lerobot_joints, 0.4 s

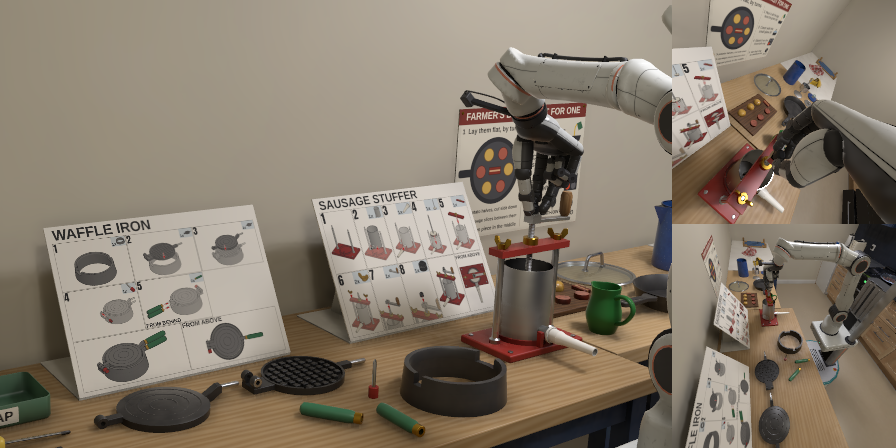R joints 8 3 89 -64 93 49, 569 -191 290, 0 0 -100, 18 -98 0, 10, tips 21 49 176, 34 81 178, 8 79 177, -14 61 80, -31 60 72. Torso joints 445. Base. Camera -680 1251 691, 77 -59 -24, -60 -80 4
{"j1.pos": 7.8, "j2.pos": 2.8, "j3.pos": 89.1, "j4.pos": -63.7, "j5.pos": 93.0, "j6.pos": 48.7, "grip.pos": 7, "thumb_x.pos": 21.3, "thumb_y.pos": 48.6, "thumb_z.pos": 176.0, "index_x.pos": 34.0, "index_y.pos": 81.4, "index_z.pos": 178.3, "middle_x.pos": 8.2, "middle_y.pos": 78.7, "middle_z.pos": 177.4, "ring_x.pos": -14.1, "ring_y.pos": 60.6, "ring_z.pos": 79.8, "little_x.pos": -31.2, "little_y.pos": 59.5, "little_z.pos": 72.5, "t1.pos": 444.5, "forward.pos": 0.0, "left.pos": 0.0, "turn_left.pos": 0.0}

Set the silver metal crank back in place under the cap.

{"j1.pos": 7.8, "j2.pos": 2.9, "j3.pos": 87.9, "j4.pos": -63.9, "j5.pos": 94.0, "j6.pos": 47.6, "grip.pos": 0, "thumb_x.pos": 24.4, "thumb_y.pos": 70.1, "thumb_z.pos": 169.0, "index_x.pos": 31.9, "index_y.pos": 69.4, "index_z.pos": 174.3, "middle_x.pos": 7.9, "middle_y.pos": 71.2, "middle_z.pos": 174.1, "ring_x.pos": -14.2, "ring_y.pos": 60.1, "ring_z.pos": 80.0, "little_x.pos": -30.2, "little_y.pos": 58.9, "little_z.pos": 72.8, "t1.pos": 445.0, "forward.pos": -0.2, "left.pos": 0.1, "turn_left.pos": 0.0}
